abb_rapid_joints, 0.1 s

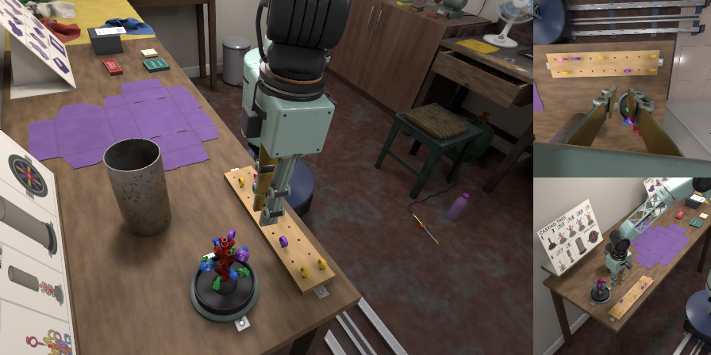R joints 34 37 94 -4 48 -111, 703 -472 145, -1 -6 -100, 98 -17 0, 26. Torso joints 33. Base. Camera 1030 -699 579, -61 42 -67, 49 87 8
MoveAbsJ [33.8,36.9,93.6,-4.1,48.1,-111.1], vmax, fine, tool0;
g_MoveTo 26.2;
Set_torso [33.0];
Set_base [0.0,0.0,0.0];

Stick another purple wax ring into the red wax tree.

MoveAbsJ [35.0,37.6,92.6,0.7,49.8,-106.7], vmax, fine, tool0;
